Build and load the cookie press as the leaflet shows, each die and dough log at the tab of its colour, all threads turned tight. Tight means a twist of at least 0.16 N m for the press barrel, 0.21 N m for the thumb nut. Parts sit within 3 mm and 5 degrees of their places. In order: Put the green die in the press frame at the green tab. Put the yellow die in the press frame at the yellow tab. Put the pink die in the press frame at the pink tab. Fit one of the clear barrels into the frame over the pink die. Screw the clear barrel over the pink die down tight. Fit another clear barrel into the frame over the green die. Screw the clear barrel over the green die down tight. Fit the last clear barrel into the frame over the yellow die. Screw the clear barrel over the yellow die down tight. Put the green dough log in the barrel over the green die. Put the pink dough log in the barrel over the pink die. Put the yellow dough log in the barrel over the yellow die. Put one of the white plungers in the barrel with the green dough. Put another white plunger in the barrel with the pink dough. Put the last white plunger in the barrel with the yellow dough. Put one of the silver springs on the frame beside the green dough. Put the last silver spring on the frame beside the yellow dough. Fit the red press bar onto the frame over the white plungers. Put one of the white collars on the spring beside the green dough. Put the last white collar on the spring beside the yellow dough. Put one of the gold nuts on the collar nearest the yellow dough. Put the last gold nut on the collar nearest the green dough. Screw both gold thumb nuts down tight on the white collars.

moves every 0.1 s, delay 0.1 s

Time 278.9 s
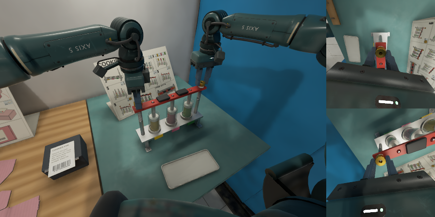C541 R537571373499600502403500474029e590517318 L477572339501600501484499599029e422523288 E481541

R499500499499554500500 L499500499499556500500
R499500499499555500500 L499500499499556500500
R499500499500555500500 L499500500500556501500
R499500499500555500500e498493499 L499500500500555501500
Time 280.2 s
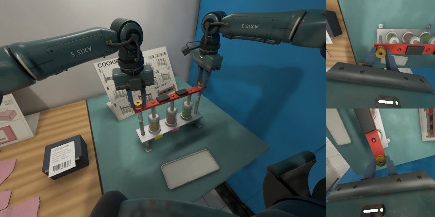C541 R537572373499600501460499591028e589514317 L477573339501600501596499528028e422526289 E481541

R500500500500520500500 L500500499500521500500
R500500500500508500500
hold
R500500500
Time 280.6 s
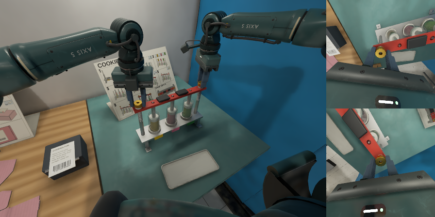C541 R537572373499600501484499599029e589514317 L477572339501600501600499503029e422527289 E481541

R500500500500500500520 L500501500500501500520
hold
L500500500
hold
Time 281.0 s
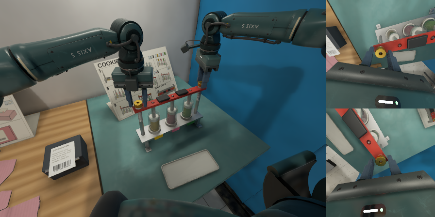C541 R537572373499600501484499599044e589514317 L477573339501600501600499503042e422527289 E481541

R500498500 L500498500
R500491500 L500491500
R500483498 L499484497
R502477487 L496483484
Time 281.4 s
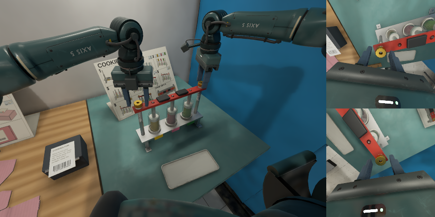C541 R537570373499600501485499599049e589513317 L477571339501600501600499502049e422526289 E481541

R504476476 L492485470
R506481466e520493482 L490486463
R507488461e524496480 L490486462e476490487
R508492459 L490486463
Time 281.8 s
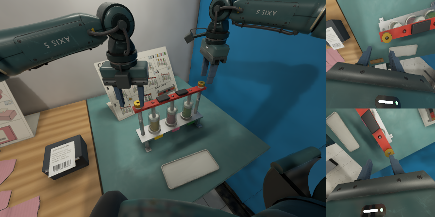C541 R539561363500600502485498599049e595510312 L474564328501600501600499502049e414523285 E481541

R508492460 L491487464
R506494466 L492490470
R505495475 L494492478499499500500
R503497487 L497496488
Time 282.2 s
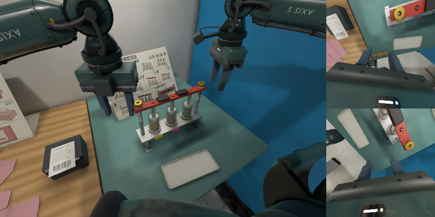C541 R543558347500600502485498599049e605512304 L471559313501600502600499502049e405519280 E481541

L499499496499500500500
hold
L500500501
hold
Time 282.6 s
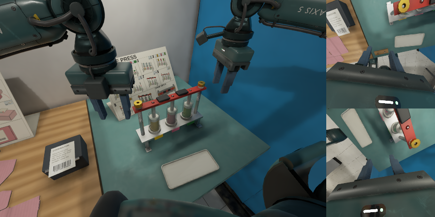C541 R544557343500600502485498599049e607513302 L470558310501600501600499503049e403519278 E481541

hold
hold
hold
hold
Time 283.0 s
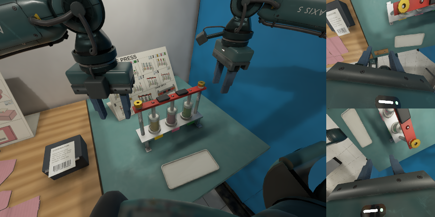C541 R544557343500600501485499599049e606513302 L470558310501600501600499503049e403519278 E481541

hold
hold
hold
hold
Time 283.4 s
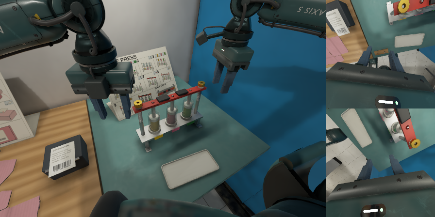C541 R544557343500600501485499599049e606513302 L470558310501600501600499503049e403519278 E481541

done
